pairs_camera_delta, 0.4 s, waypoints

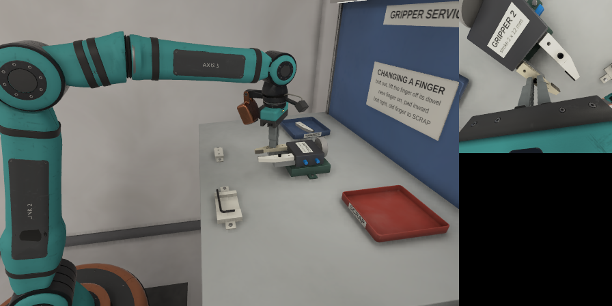R 138 -32 790, 5 88 48, -48 44 -76, 8. Base. Camera 1291, -6 -88 -47

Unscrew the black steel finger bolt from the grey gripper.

position x=+0 y=+0 z=-1 rotation rx=-1.8 ry=-28.7 rz=-15.3 grip=-8 | base forward=+0 left=+0 turn_left=+0.0
